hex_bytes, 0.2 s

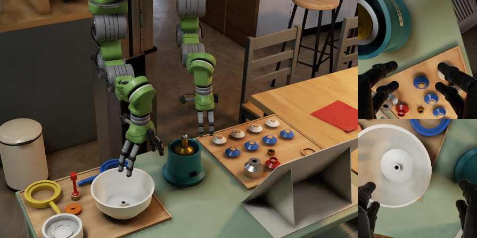R -102 961 1292, 0 100 0, 66 0 75, 126, tips 18 -74 147, 18 74 147, -18 74 147, -18 -74 147. L 118 1000 1555, 8 100 -1, -1 1 100, 63, tips 18 39 147, 18 -39 147, -18 -39 147, -18 39 147. Base. Camera 1144, 1 53 85, 100 -2 0

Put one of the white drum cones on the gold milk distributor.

80080080080080080000080080080080080080080080080080080080071699A95C81285D8AF7F9800800800800800800800800800800800800800800800
